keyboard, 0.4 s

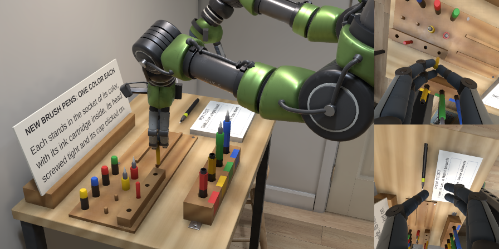R 54 446 1157, 0 100 -1, 100 0 -8, 30, tips 0 -24 145, 12 23 147, -12 23 146. L -55 474 811, -4 100 -7, 6 8 99, 0, tips 0 8 145, 12 -11 147, -12 -5 145. Base. Camera 585, 0 47 88, 100 -1 0

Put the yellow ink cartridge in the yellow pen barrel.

L> d73 r46 s22 q9
